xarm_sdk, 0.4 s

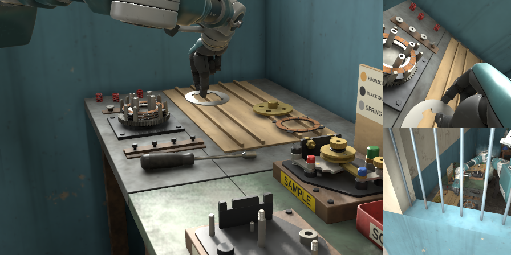R 427 -196 89, 3 8 -100, 27 96 8, 6, tips 15 31 124, 17 59 126, 7 45 63, -10 42 57, -22 41 51. Base. Camera -208 -1208 411, 49 81 -33, 85 -52 -3
arm.set_servo_cartesian([427.2, -196.4, 89.5, 175.4, 0.3, 164.1])
arm.set_gripper_position(56)
arm.move_thumb(14.9, 30.5, 124.3)
arm.move_index(16.7, 59.0, 125.5)
arm.move_middle(6.6, 44.7, 62.6)
arm.move_ring(-9.7, 41.5, 56.8)
arm.move_little(-21.7, 41.3, 51.2)
base.move(0.0, 0.0, 0.0)

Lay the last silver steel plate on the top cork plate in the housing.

arm.set_servo_cartesian([373.5, -114.0, 114.0, 174.4, 0.3, 164.9])
arm.set_gripper_position(0)
arm.move_thumb(17.0, 48.0, 119.0)
arm.move_index(18.6, 43.0, 119.7)
arm.move_middle(6.6, 44.6, 62.5)
arm.move_ring(-10.5, 42.2, 56.1)
arm.move_little(-21.6, 41.9, 50.5)
base.move(0.0, -0.1, 0.0)
